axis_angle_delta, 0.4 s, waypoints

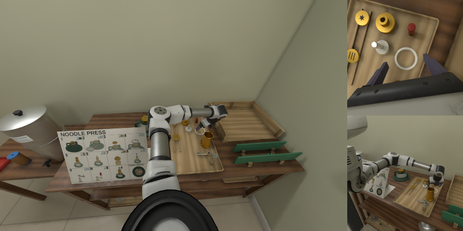R 797 -254 72, 36 21 -91, 50 -86 0, 93. Base. Camera 252 -6 703, 73 -5 -69, -7 -100 0

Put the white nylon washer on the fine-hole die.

position: 1.1 0.9 -5.1; rotation: -0.01 -0.03 1.00 2.5
base: 0.0 0.0 0.0
